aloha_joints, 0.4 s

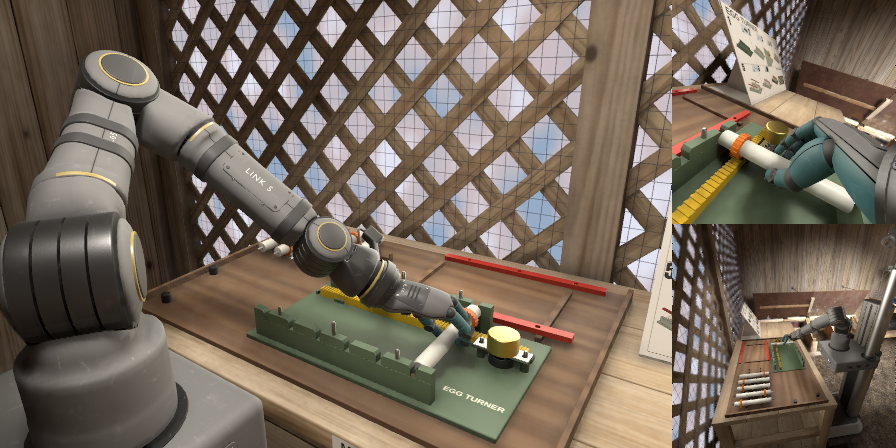R joints -54 56 -65 134 17 -8 94, 450 -175 918, 51 -13 -85, 2 -99 16, 21, tips 13 22 105, 18 56 106, 3 56 105. Torso joints 593. Base. Camera -118 -438 1300, 74 59 -34, 61 -79 -4
[-0.946, 0.979, -1.133, 2.334, 0.294, -0.140, 1.636, 0.26, 0.013, 0.022, 0.105, 0.018, 0.056, 0.106, 0.003, 0.056, 0.105, 0.593, 0.000, 0.000, 0.000]

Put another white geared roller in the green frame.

[-1.092, 0.750, -1.279, 2.358, 0.098, -0.101, 1.438, 0.38, 0.013, 0.017, 0.105, 0.018, 0.061, 0.106, 0.003, 0.061, 0.105, 0.593, 0.000, 0.000, 0.000]
